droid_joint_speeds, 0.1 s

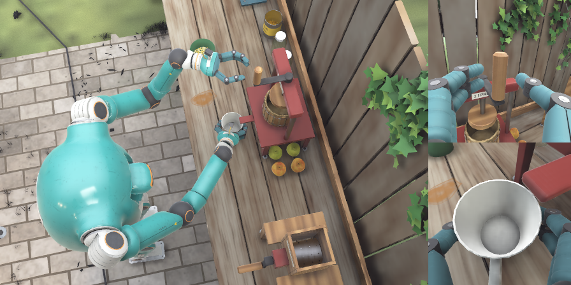R joints 64 -5 -46 43 58 -33 63, 552 246 79, 34 72 -61, 91 -42 0, 85, tips 0 -54 146, 12 50 147, -12 48 147. L joints 44 28 22 119 -129 63 -97, 581 264 538, 90 -43 9, -43 -90 1, 44, tips 0 31 146, 12 -30 147, -12 -29 147. Torso joints 473. Camera 340 -515 2024, 6 34 -94, 98 -20 -1

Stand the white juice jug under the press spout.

[0.07, -0.06, 0.07, -0.26, 0.22, 0.06, -0.30, 0.44, 0.000, 0.000, 0.000, 0.000, 0.000, 0.000, 0.000, 0.000, 0.000, 0.00, 0.00, 0.00, 0.01, 0.00, 0.00, 0.00, 0.65, 0.000, 0.000, 0.000, 0.000, 0.000, 0.000, 0.000, 0.000, 0.000, 0.000]
